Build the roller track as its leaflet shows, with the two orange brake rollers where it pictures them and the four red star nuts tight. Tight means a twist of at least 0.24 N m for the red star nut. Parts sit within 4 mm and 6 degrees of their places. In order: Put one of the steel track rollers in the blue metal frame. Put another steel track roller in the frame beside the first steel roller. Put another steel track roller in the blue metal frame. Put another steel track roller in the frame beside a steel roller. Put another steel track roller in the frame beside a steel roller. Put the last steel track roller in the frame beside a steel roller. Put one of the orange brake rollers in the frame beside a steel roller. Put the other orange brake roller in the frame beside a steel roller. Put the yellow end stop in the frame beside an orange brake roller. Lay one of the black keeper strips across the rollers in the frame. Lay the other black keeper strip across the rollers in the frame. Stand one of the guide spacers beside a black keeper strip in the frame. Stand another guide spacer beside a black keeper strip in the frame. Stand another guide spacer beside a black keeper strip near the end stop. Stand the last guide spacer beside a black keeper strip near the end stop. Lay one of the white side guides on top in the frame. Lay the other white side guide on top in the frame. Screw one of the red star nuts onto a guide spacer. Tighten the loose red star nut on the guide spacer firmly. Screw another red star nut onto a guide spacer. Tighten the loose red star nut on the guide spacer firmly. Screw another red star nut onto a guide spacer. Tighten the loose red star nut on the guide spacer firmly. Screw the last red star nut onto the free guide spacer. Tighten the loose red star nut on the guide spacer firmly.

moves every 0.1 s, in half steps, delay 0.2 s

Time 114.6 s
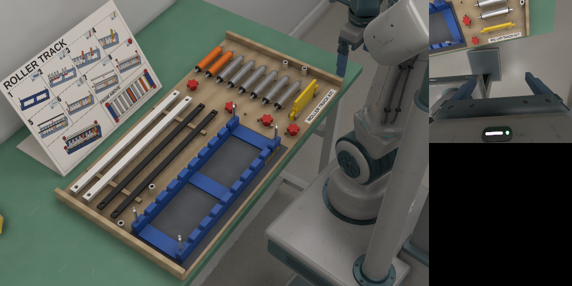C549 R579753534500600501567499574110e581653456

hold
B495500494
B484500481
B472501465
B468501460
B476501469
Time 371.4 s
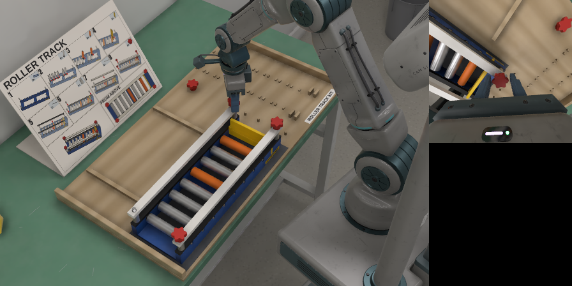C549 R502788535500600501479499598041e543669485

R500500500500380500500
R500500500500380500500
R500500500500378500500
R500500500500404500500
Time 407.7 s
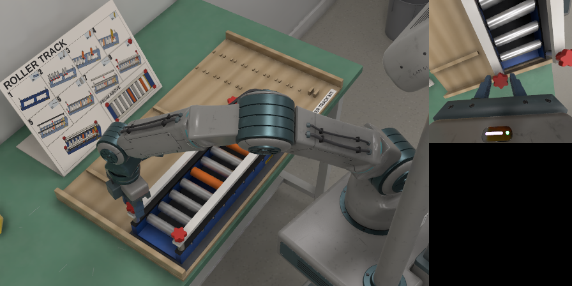C549 R441787452499600501569501428041e514687424

R500498500499380498500e501488534
R498498501500380500500
R500500500498378501500
R501500502500378500500
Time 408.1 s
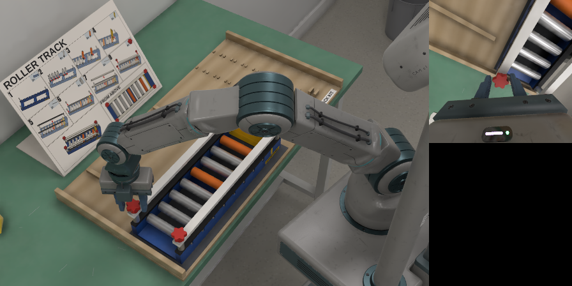C549 R441787452500600501600500503041e515684432

R501500502500380500500
R502498499500380500500
R500500500500380500500
R498500501500378500500
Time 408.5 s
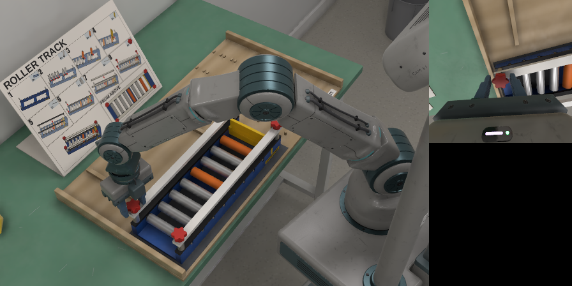C549 R441787452499600501564500576041e515682439

R500500500500378500500e499498531
R502498499500380500500
R503498500500380500500
R500500500500380500500
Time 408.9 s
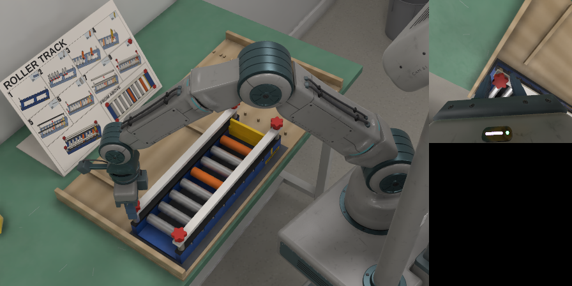C549 R441787452499600501496499600041e515681447

R501500502500378500500
R500500500500378500500
R500500500500380500500
R500500500500380500500
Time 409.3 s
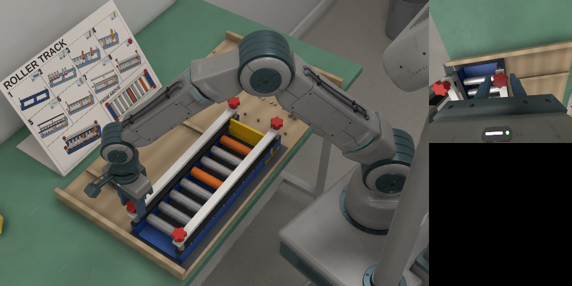C549 R441787452499600500417499556041e516681454

R500500500500380500500
R500500500500378500500e499508531
R500500500500378500500
R500500500500380500500
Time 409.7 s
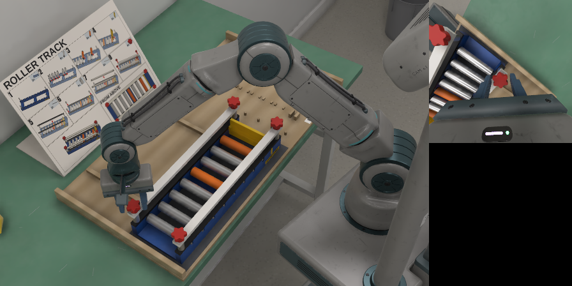C549 R441787452499600500403499476041e515682462

R501500502500380500500
R501500502500404500500
R502500499500448500500
hold
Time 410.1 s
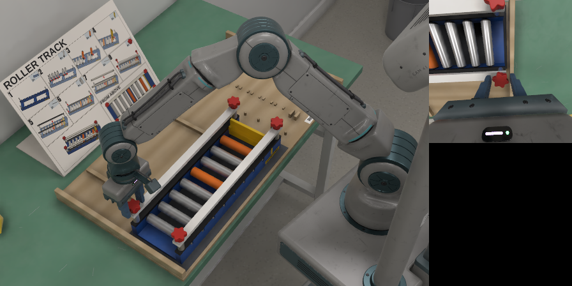C549 R441787452499600501452500412041e515684469

hold
hold
R498500501500500500460
hold
R500500500
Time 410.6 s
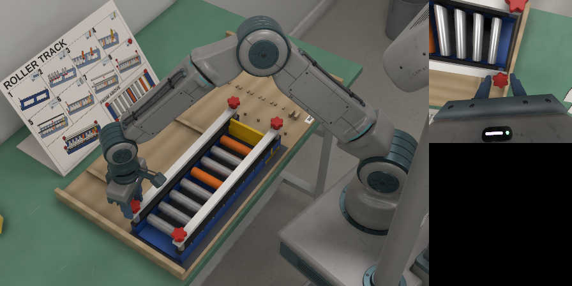C549 R441787452499600501464500407041e515685471

hold
R500500500500508500500
R500500500500546500500
R500500500500588500500
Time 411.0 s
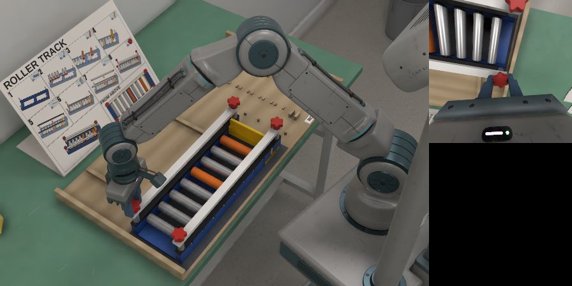C549 R441787452499600501464500407031e515685471

R500500500500614500500
R500500500500620500500
R500500500500620500500
R500500500500620500500
